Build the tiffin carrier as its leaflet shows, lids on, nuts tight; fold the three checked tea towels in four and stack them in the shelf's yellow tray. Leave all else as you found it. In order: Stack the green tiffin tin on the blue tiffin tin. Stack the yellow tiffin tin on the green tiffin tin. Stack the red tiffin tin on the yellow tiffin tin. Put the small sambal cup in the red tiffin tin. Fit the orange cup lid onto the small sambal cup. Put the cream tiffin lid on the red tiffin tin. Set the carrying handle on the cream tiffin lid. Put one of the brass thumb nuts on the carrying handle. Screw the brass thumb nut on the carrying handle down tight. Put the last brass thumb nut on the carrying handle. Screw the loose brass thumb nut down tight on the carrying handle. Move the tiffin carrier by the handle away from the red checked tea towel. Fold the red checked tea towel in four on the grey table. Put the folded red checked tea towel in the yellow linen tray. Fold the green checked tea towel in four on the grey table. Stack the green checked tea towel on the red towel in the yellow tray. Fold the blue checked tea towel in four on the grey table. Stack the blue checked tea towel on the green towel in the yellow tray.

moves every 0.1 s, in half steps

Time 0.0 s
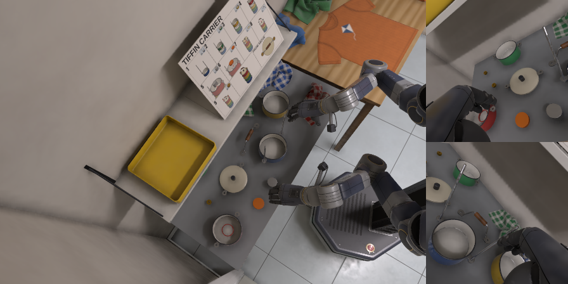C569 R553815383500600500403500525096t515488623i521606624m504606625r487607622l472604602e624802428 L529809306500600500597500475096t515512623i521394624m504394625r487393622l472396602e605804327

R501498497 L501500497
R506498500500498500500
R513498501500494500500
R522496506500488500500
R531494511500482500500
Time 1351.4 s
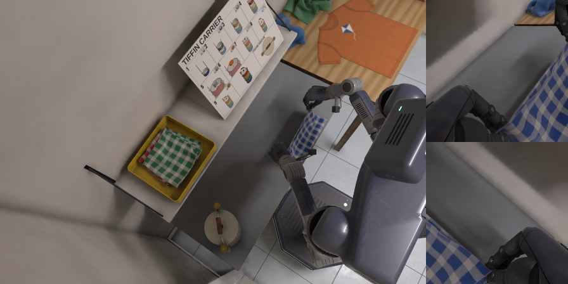C569 R566845414491599494408494538000t515543626i525553626m508554626r490543556l478542551e627809342 L530842358515598513551504414000t515462626i525448626m507448626r490457556l478458551e556811255

R481516510503500505500 L481514510504500502500
R482518512 L482514509504502502500
R482518512502500503500 L485514510
R482516512502500503500 L483514511501502502500
R483516511502502503500 L483514511
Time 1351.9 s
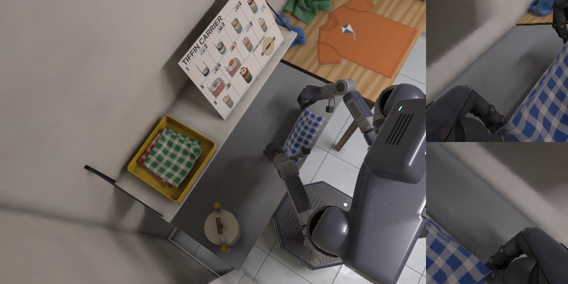C569 R561849418488599495408490537000t515543626i525553626m508554626r490543556l478542551e622810344 L526846361514598515550506414000t515462626i525448626m507448626r490457556l478458551e553812257

R483518511502502503500 L482512509501502502500
R482516509503500505500 L482512509502502503500
R484516508 L484512508
R487516509502500503500 L485512510501502502500
R488518508502500503500 L483512511501504502500
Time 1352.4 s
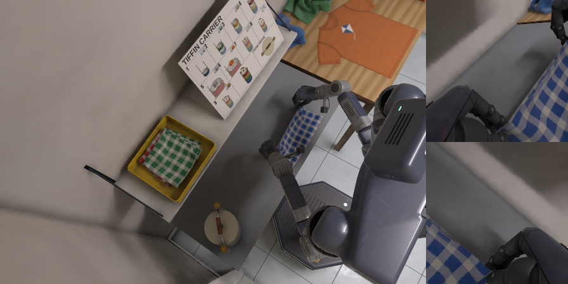C569 R555854421484599497408487537000t515543626i525553626m508554626r490543556l478542551e617811345 L521850364513598515549507413000t515462626i525448626m507448626r490457556l478458551e550812260

R490516507502500503500 L485512510
R491516504501500504500 L484512508501502502500
R492516503501500504500 L486512507501502502500
R493514504503500505500 L488510508503504501500
R495514503 L490508507
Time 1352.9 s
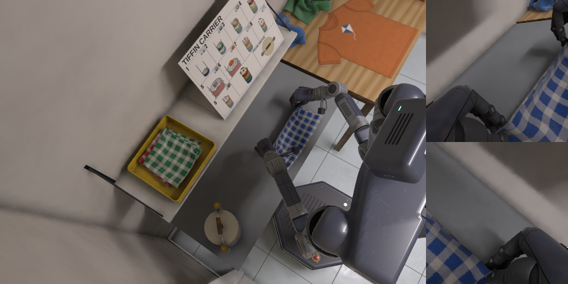C569 R552860424480598498409482537000t515543626i525553626m508554626r490543556l478542551e615812346 L516854368512598516546509411000t515462626i525448626m507448626r490457556l478458551e547813263

R494514502502500503500 L491508504500502500500
R492514503502500503500 L491508504500504500500
R494514502501500504500 L491508504
hold
hold
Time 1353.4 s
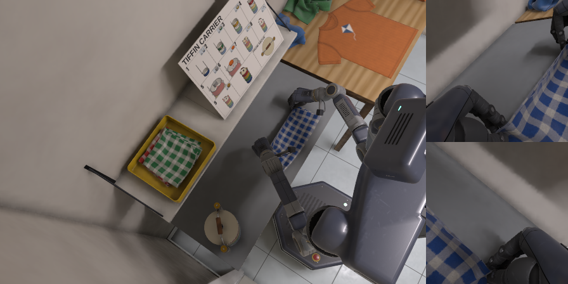C569 R550864424477597499409479537000t515543626i525553626m508553626r490543556l478542551e613812347 L514856370512598516544509410000t515462626i525448626m507448626r490457556l478458551e544813264

hold
hold
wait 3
R499498498
hold
hold
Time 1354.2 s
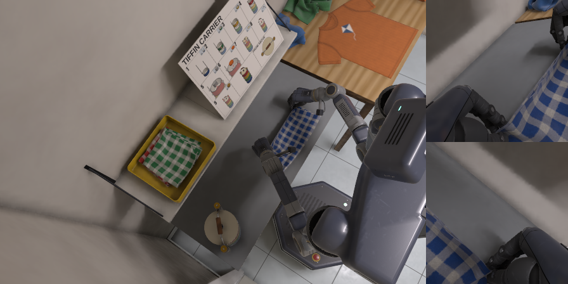C569 R550863424477597499409479537000t515543626i525553626m508553626r490543556l478542551e613812347 L514856369512598516544509410000t515462626i525448626m507448626r490457556l478458551e545813264

R499500498501502497500 L499502498500498500500
R499502498 L497506499499496503500
R500502500499502498500 L497508499499494503500
R500502500499504498500 L499508498500494500500
R500502500499504498500 L500508500500494500500
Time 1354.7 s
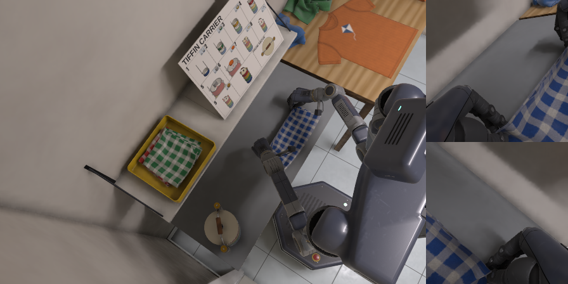C569 R550864425480598499410481539000t515543626i525553626m508553626r490543556l478542551e613812347 L513858370511598516548509412000t515462626i525448626m507448626r490457556l478458551e544813264

R501500497499502498500t502524491 L500508500499494503500
R499500498499502498500t501517493i497491496m498492495r500499502l500499501 L499508498499494503500
R497500499t500507497i498495498m498495497r500499504l501498505 L499508498500494500500
R496500501t500494499i498504499m499503499r500496507l500499506 L500508500500494500500
Rt500498499i498499499m499499499r500498508l501498507 L498506501501494502500
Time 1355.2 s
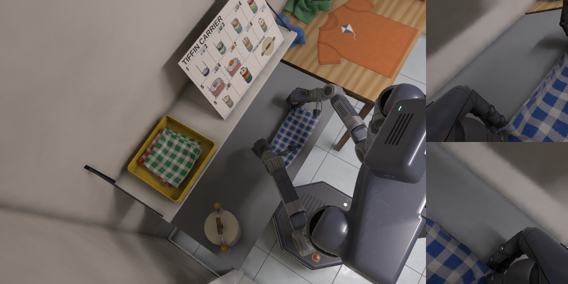C569 R549865425480598499410483540000t515540625i524555626m506554625r490540561l478540556e612812347 L512861370509598516552509415000t515462626i525448626m507448626r490457556l478458551e544813264

R498498501t500492499i499506499m500506500 L497508499499494503500
R497498499t500495499i500503499m500503500 L499508498498494501500
R497498499t500493500i500507500m500507500l500500501 L500508500500494500500
R496498501t500496500i500504500m500503500r500500501 L500508500500494500500
R496498501t500496500i500505500m500505500 L497506499498494501500
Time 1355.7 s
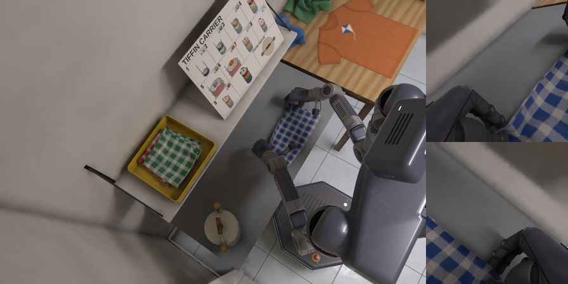C569 R548864426480598499410483540013t515533624i523561625m506561625r490540566l479539560e610812347 L512863370507599516557509418000t515462626i525448626m507448626r490457556l478458551e544813265

R497498499t500496500i500504500m500504500 L498504501m498510495
R497498499t500496500m500504500 L498502501501498502500t501482493i497509496m499506496r500501502l500501501
R497498499t500496500i500504500m500504500 L498498504t501491497i498503498m500502498r500501504l501501503
R497500499i500503500 L498498504t500504498i499492499m501492499r500502508l501502507
R496500501t500497500i500503500m500503500 L495498503t500500499i499497499m500497499
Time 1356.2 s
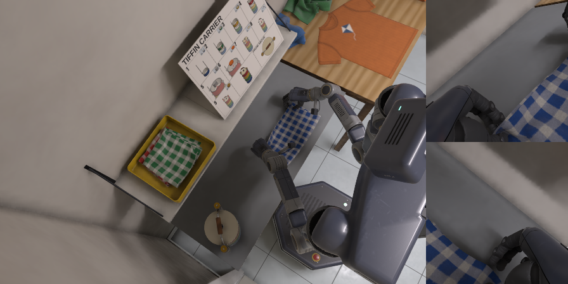C569 R547864426480598499410483540024t515528624i524566625m506566625r490540566l479539560e609812348 L511864372506599516558509419002t515462624i524445625m507444625r490459562l479460556e542812266

R494500502 L497500502t500510499i499489499m499489500
R491498501 L498500504t500505500i500495500m500496500r500500502l500500502
R491498501i500501500m500501500 L498498504t500509500i500491500m500491500r500500502l500500502
R491500501t501499500 L496498505t500504500i500496500m500497500
R492500503 L493500507t500506500i500495500m500494500
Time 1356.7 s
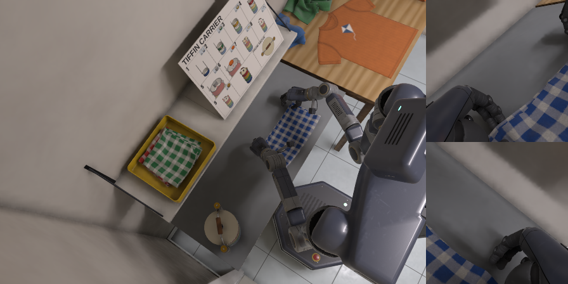C569 R545865427480598499410483540027t515526624i524568625m506568625r490540566l479539560e606812348 L510864373506599516558509419021t515471624i523435625m506435625r490459566l479461560e541812267

R491498504t500498500i500501500m500501500 L494500509i500497500
R489496502 L492500510i500497500
R489494502i500502500m500502500 L491498511t500503500i500497500m500498500
R492486503m500501500 L491496511
R496478501t500499500m500501500 L492492510t500502500m500498500
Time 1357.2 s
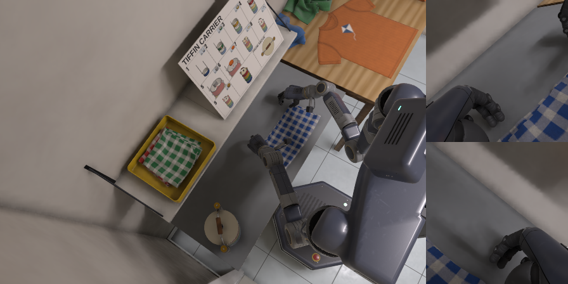C569 R542863428480598499410483540031t515524624i524570625m506570625r490540566l479539560e603812349 L507864377506599516558509419030t515476624i523431625m506431625r490459566l479461560e538812270

R499472498 L494476506
R501472497t500498500i500501500m500501500 L497464502t500502500i500498500m500498500
R498470494500502500500 L495458496500502500500
R499470491m500501500 L493458490499506498500
R502472482499504498500 L489468476499512498500
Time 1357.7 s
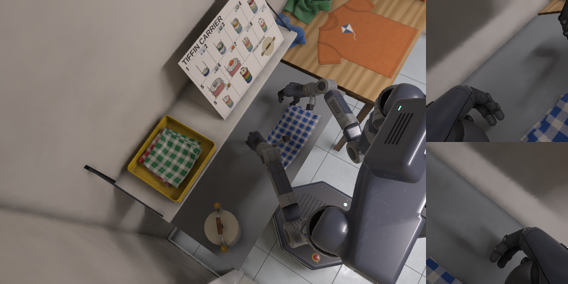C569 R542855427481598499411483542034t515522624i524571625m506571625r490540566l479539560e604812349 L505854376507599515556509417034t514477624i524429625m506429625r490459566l479461560e536812271

R505476475497508499500 L483478463499518498500i500499500
R508480468497510499500 L481484457499520498500t501495500i500501500m500502500l500500499
R507482464497510499500 L481486457499520498500t501499500m500501500l500501500
R509482463496510498500 L483488456499520498500t501495500i500502500m500502500l500500499
R509484463496510498500 L481488457499520498500t500502500m500500501l501500500
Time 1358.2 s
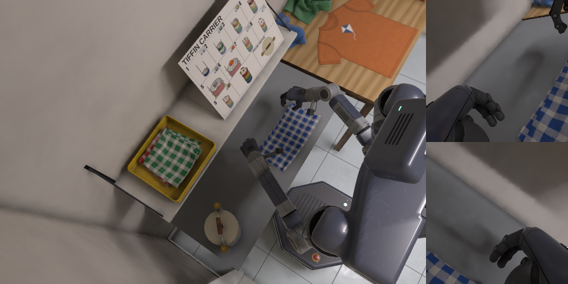C569 R544850418482598498415486550034t515522624i524571625m506571625r490540566l479539560e619811346 L500850365511599512540507408029t515474624i524430625m506430625r490459566l479461559e540812267

R507484464497510499500 L480488458499520498500
R506484462497510499500 L481490457499522498500t500502500
R509484463497512499500 L484488458502522499500m500500499
R507484464497512499500e539486498 L484486458502520499500i500499500m500501499
R507486467496510498500 L481488457499520498500t500496500i500501500m500503499r500500499
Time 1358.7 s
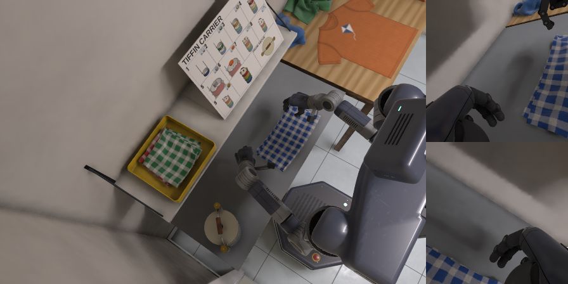C569 R545846409483598497420488559034t515522624i524571625m506571625r490540566l479539560e632807345 L495847354515598510521507403031t515476624i524430625m506430625r490459566l479461559e541812266

R507488471496508498500 L482490462497520499500t500501500i500499500m500500501r500501500
R506490477497506499500 L486492468499516498500t500494499i500503500m500503499r500500499l500500499
R505492482498504501500 L489492476499512498500t500502500i500500501m500499500r500500501l499500500
L496496486
R502498496 Lt500503501i500499500r500500501l500500501
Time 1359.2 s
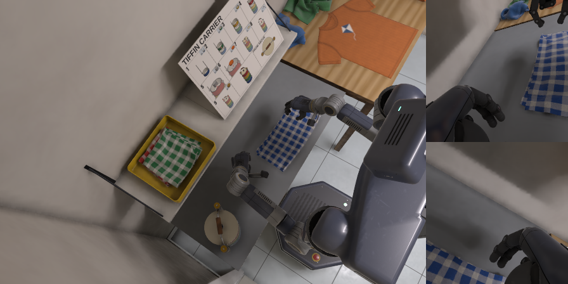C569 R546844404483598496423489563034t515522624i524571625m506571625r490540566l479539560e636805343 L492845347517598508510506401030t515475624i524430626m506431625r490460566l478461559e538812267

hold
hold
R498502487
R497504473501502497500m500499500
R494506458501504497500m500499500
R491508446502506499500
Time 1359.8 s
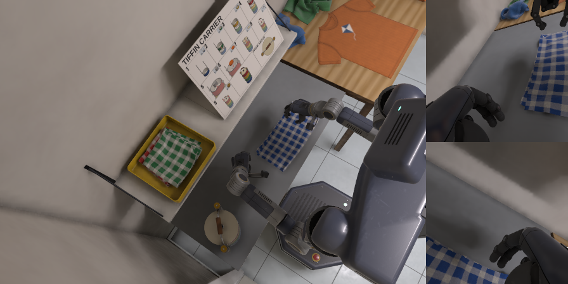C569 R545845399484599496424490564034t515522624i524571625m506571625r490540566l479539560e639804343 L492845347517598507510506401031t515476625i524430625m506431625r490460566l479461560e539812267

R489508440502506499500
R488508438501506497500
R488510438
R490510437501504497500
R490510437501506497500t501505499i500498500m500497499r500500499l500500499
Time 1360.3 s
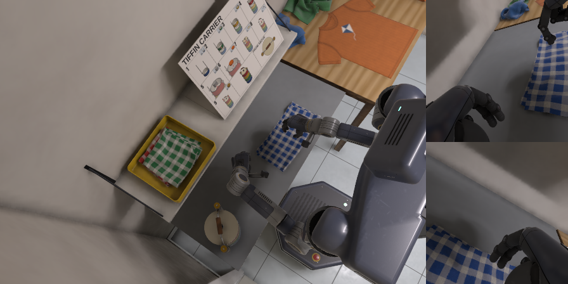C569 R542848382486599498427491568033t515522624i524571625m506570625r490540566l479539560e642802340 L492845347517598507510506401031t515476625i524430625m506431625r490460566l479461560e538812267

R490510437502506499500t500501500i500499500m500499500r500501500l501500500
R489512436502506499500t501505500i500498500m500498500r500500499
R489512436499506498500t500499501i500500501m500501501r500500501
R488510438499506498500m500501500
R489510440501506497500
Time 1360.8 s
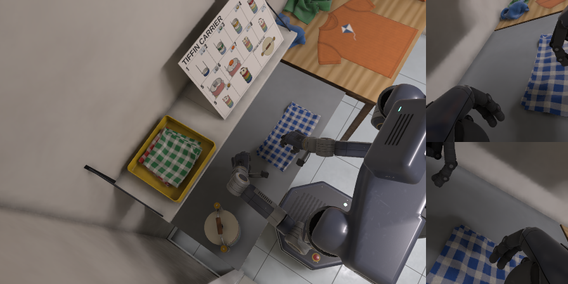C569 R538851365488599499431492572030t515525624i524570626m506569625r490540566l479539560e641802338 L492845347517598507510506401031t515476625i524430625m506431625r490460566l479461560e538812267

R491510439501506497500
R490510437501504497500i500499499e480514518
R489512440501504497500 L502498499
R491518446501504497500
R496524464
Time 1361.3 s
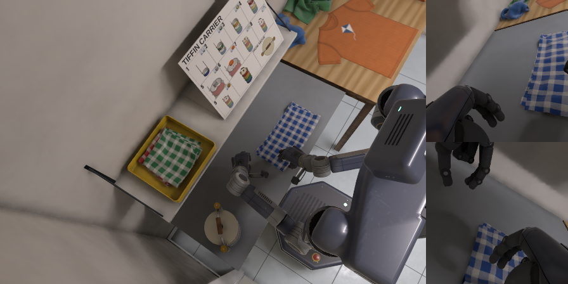C569 R535855349490600501434493575030t515524625i524569625m506570625r490540566l479539560e636805342 L492845347517598507510506401031t515476625i524430625m506431625r490460566l479461560e538812267

R498528482500502500500
R500528493
R503524498
R503514501
hold
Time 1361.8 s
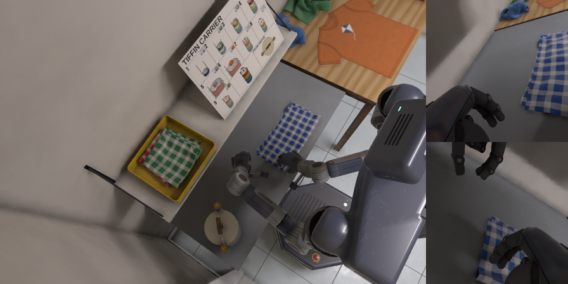C569 R535861347490600501435493576030t515524625i524569625m506570625r490540566l479539560e634806342 L492845347517598507510506401031t515476625i524430625m506431625r490460566l479461560e538812267

hold
hold
R500506500t500503499m500499500r500500499
R498514501499500498500t500508498i500497499m500497499r500500498l500500499
R498516504t500503500i500499500m500499500r500500499l499500500
R498516504501500497500t500506499i500498500m500497499r500500498l500500499
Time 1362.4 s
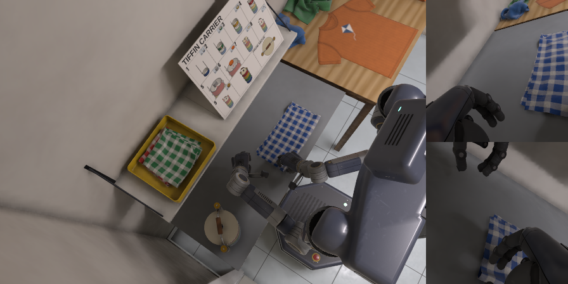C569 R534864347491600500435494576023t515529623i524567625m506568625r490540565l479539559e633807343 L492845347517598507510506401031t515476625i524430625m506431625r490460566l479461560e538812267

R501514502t500498501i500502501m500500501r500500501l500500501
R500510500t500505499i500498500m500497500r500501500l500500499
R502510499t500497501i500499500m500499501r500500501l500500501
R502508499
R503504501
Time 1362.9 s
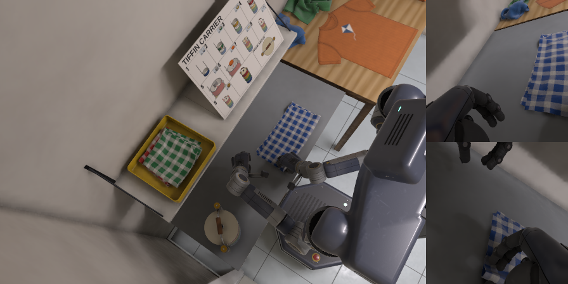C569 R534867348492600501435495576022t515529624i524567625m506566625r490540566l478539560e632807343 L492845347517598507510506401031t515476625i524430625m506431625r490460566l479461560e538812267

hold
hold
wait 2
R500500500t500505500i500496500m500495500
R498500501
R498500504t500505500i500496500m500494500
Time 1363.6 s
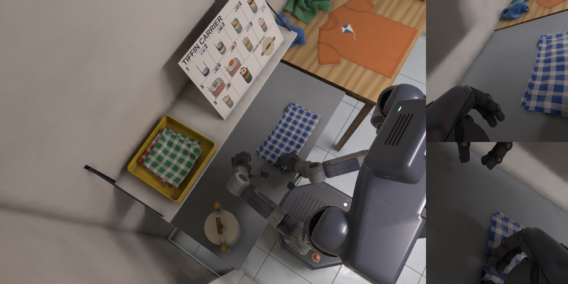C569 R533867348492600501435495576016t515532624i524563625m506562626r490540566l479539560e632807343 L492845347517598507510506401031t515476625i524430625m506431625r490460566l479461560e538812267

R498500504t500505500i500496500m500494500
R498500504t500504500i500496500m500495500
R498502504t500505500i500496500m500494500
R499502503t500505500i500496500m500494500
R499502503t500505500i500496500m500495500
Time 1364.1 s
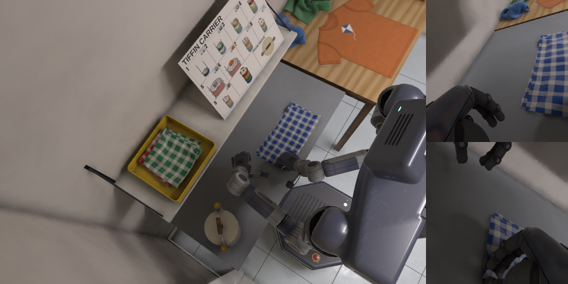C569 R532867349492600501435494576004t515536625i524557625m507554626r490540566l479539560e631807343 L492845347517598507510506401031t515476625i524430625m506431625r490460566l479461560e538812267

R499502503t500506499i500495500m500494499
R499502503t500508499i500495500m500494499
Rt500506499i500495500m500499500
Rt500504499i500495500
R502504499i500494499
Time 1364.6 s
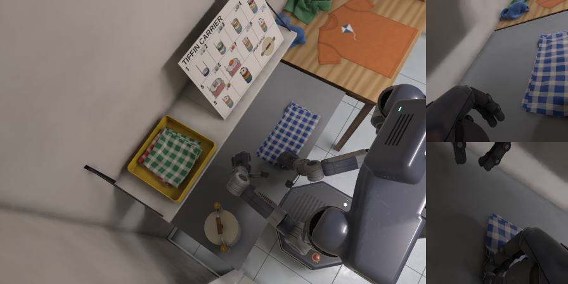C569 R532867350492600501435494576000t515537626i524552626m507552626r490540566l479539560e631808343 L492845347517598507510506401031t515476625i524430625m506431625r490460566l479461560e538812267

Rt500508498i499497499m499497499
Rt501516495i498494497m499493497r500500498l500500498
Rt502524491i497492496m499490495r500500497l501500497
Rt502525490i497490496m499489495
Ri497491496r500500497l501501497
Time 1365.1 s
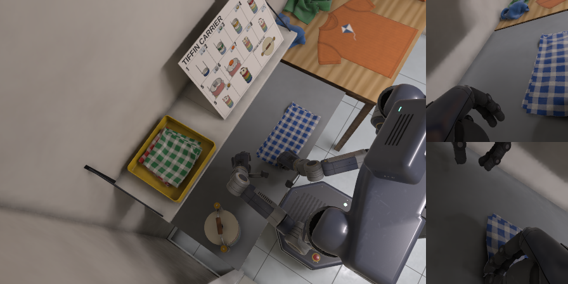C569 R532867350492600501435494576000t516539625i524550625m506550625r490540563l479539557e631808343 L492845347517598507510506401031t515476625i524430625m506431625r490460566l479461560e538812267

Rr500500497
R503502498m499490495l501500498
R504496499498500501500r500500497l500500498 L503500501500504500500
R504492499l500500498 L503500501500506500500
R503488501497500502500r500501497l500500498 L503500501500508500500
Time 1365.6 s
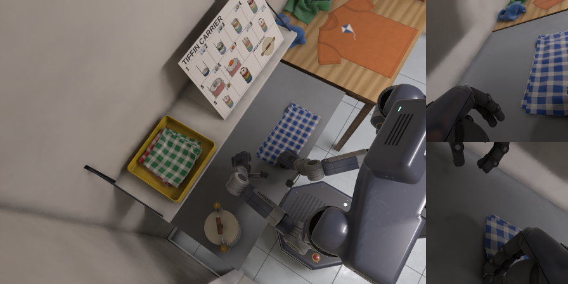C569 R532866350492600500435495576000t516539625i524551625m506550625r491540559l479540554e631807343 L492846347517598507507506400031t515476625i524430625m506431625r490460566l479461560e538812267

R501486502l500501498 L501500502503508501500
R501484502498500504500 L501500502503508501500
R503484501498500504500r499501499 L503500501500508500500
R504484502498498504500l500501499 L504502502500508500500
R502484503498498504500r499501499 L504502502502508499500
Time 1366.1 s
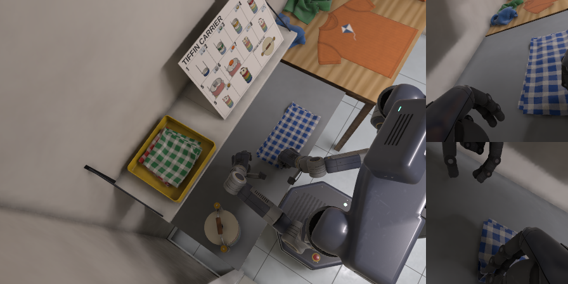C569 R532862351489599497434495575000t516539625i524550625m506550625r490541557l478541552e634806342 L492846348518598507499507400031t515476625i524430625m506431625r490460566l479461560e535812268

R502486503496500505500r500501499l500501499 L503500501502508499500
R503486505494500506500r500502499 L503500501501506502500
R503488505494500506500 L503500501501506502500
R502488506494500506500 L504500502500508500500
R502488506494500506500 L503500501502508499500
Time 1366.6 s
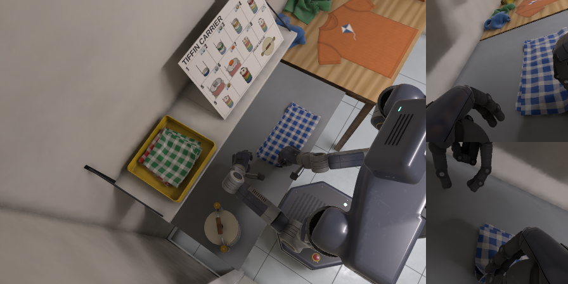C569 R532858352483598492435495576000t516539625i524550625m506550625r490543556l478542551e637805340 L493846349518598506492508401031t515476625i524430625m506431625r490460566l479461560e533812268

R502488506494500506500 L503502501502508499500
R502488503496500508500 L501500502500508500500
R503488505496500508500 L504500502501508502500
R503488505494498506500 L503500501501506502500
R503488505494498506500 L503500501502506499500
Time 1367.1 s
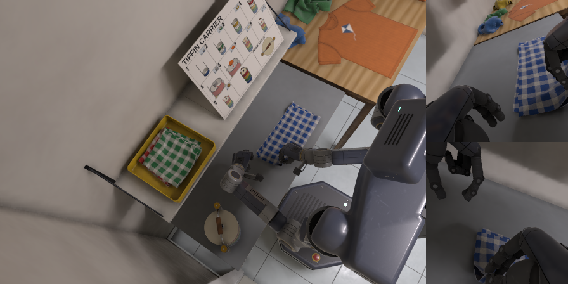C569 R532855354477597487435495575000t516539625i524550625m506550625r490543556l478542551e640803339 L493847349519598506485509401031t515476625i524430625m506431625r490460566l479461560e532811269

R502488503494500506500 L503500501502508499500
R502488506494500506500 L503502501500508500500
R502490506494500506500 L504502502500508500500
R503488505496500508500 L504500502501508502500
R503488505494500506500 L503500501503508501500
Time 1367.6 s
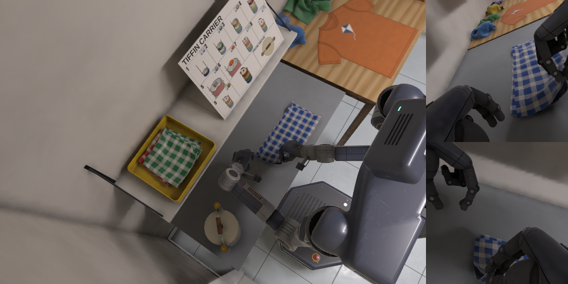C569 R532852355471594482435495576000t516539625i524550625m506550625r490543556l478542551e643801338 L494847350519598505478510403031t515476625i524430625m506431625r490460566l479461560e529811270

R503488505494500506500 L503500501502508499500
R502488503494500506500 L501500502500506500500
R501488504494500506500 L503500501500508500500
R502490506494500506500 L503502501500508500500
R503490505496500508500 L503500501503508501500
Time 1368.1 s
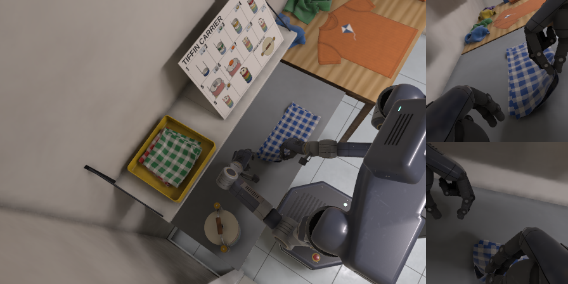C569 R532849357466591477435495576000t516539625i524550625m506550625r490543556l478542551e645800338 L494848350520598504471510405031t515476625i524430625m506431625r490460566l479461560e527810271

R502490503496498508500 L504500502503508501500
R502492503
R501496502498500501500 L502500499500502500500
R502498499
hold
L502498499
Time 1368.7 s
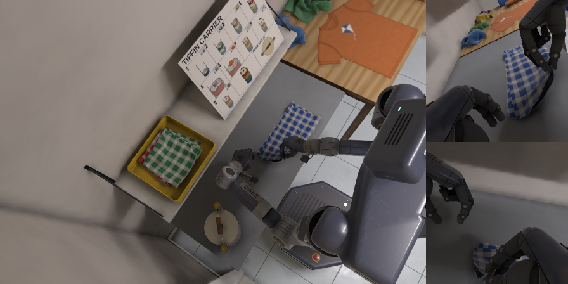C569 R532848357464590475435495576000t516539625i524550625m506550625r490543556l478542551e646799339 L494848350520598505468511406031t515476625i524430625m506431625r490460566l479461560e526810271

hold
hold
R502500499 L503498501
hold
R503500498
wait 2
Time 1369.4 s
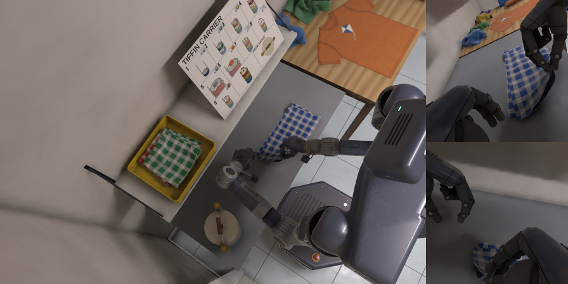C569 R532848357464590475435495576000t516539625i524550625m506550625r490543556l478542551e646799339 L494848351520598505468511406031t515476625i524430625m506431625r490460566l479461560e526810271

L502500499
L506500501500502500500t500502500i500499500m500498500
L515502505502504496500
L524504508504508495500t500504500i500496500m500496500
L534508511504510492500
L539508515506510491500t500505500i500495500m500495500
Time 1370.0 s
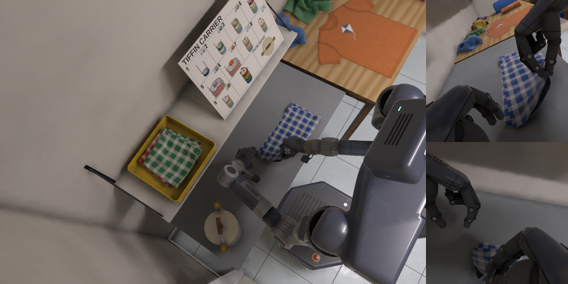C569 R532848357464590475435495576000t516539625i524550625m506550625r490543556l478542551e646799339 L499849352524597506463514408037t515479624i524427625m506427625r490460566l479461560e526810272

L539508515506510491500
L539508515506512491500t500505500i500496500m500495500
L539508515506512491500t500504500i500496500m500496500
L539508515507510493500t500505500i500495500m500496500
L538510514507510493500m500497500
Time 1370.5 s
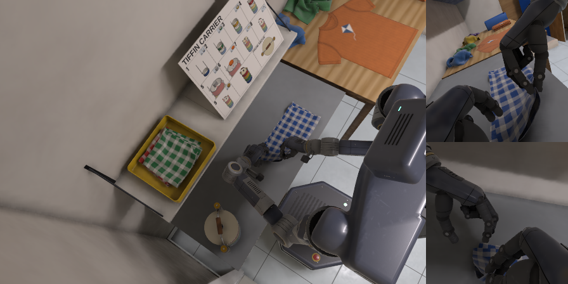C569 R532848357464590475435495576000t516539625i524550625m506550625r490543556l478542551e646799339 L510851357532594508455523413050t515485625i524421625m506421625r490460566l479461560e527810273

L535514513504510492500t500503500i500497500m500497500
L525518510504508495500t500502500
L518524505503506498500
L513526501
L509524499500502500500
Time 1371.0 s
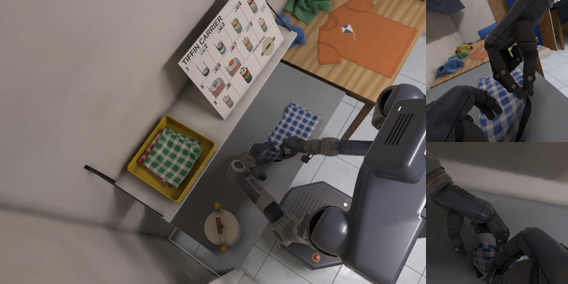C569 R532848357464590475435495576000t516539625i524550625m506550625r490543556l478542551e646799339 L516857359537593509451527417056t515488625i524418625m507418625r490460566l479461560e526810274

L506524498
L504524499500502500500
L506524501
L507520503500502500500
L510510508
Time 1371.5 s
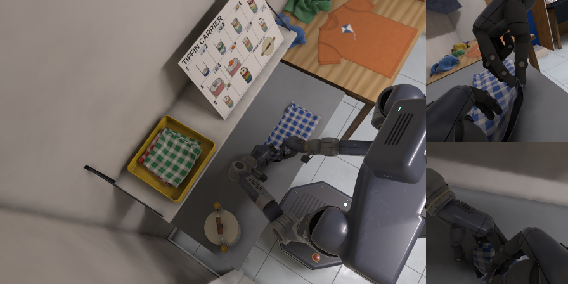C569 R532848357464590475435495576000t516539625i524550625m506550625r490543556l478542551e646799339 L518864360537592508449527418056t515488625i524418625m507418625r490460566l479461560e526809276

L509502511
L510500512
L510500512
L508500512
L508498512
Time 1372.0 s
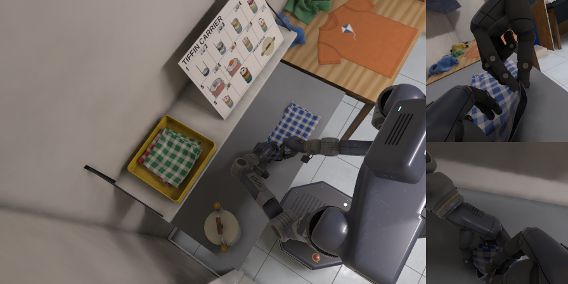C569 R532848357464590475435495576000t516539625i524550625m506550625r490543556l478542551e646799339 L520864363537592508449527418056t515488625i524418625m507418625r490460566l479461560e525809278

L509498511
L508498509
hold
L501500502
hold
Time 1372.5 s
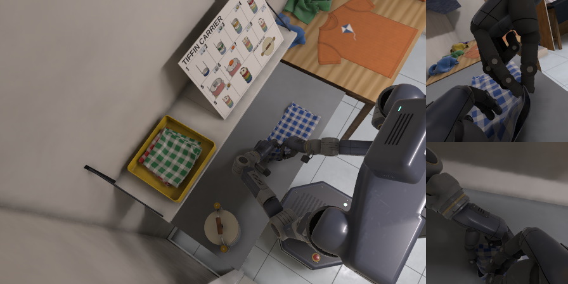C569 R532848357464590475435495576000t516539625i524550625m506550625r490543556l478542551e646799339 L521864365537592508449527418056t515488625i524418625m507418625r490460566l479461560e525808279

L502498499
hold
hold
L497500499501500502500t500498500i500501500m500501500
L492502503501500504500t501492500i500503500m500503500r500500498l500500499
L489502505501500504500t500498500i500501500m500501500r500500499l501500500
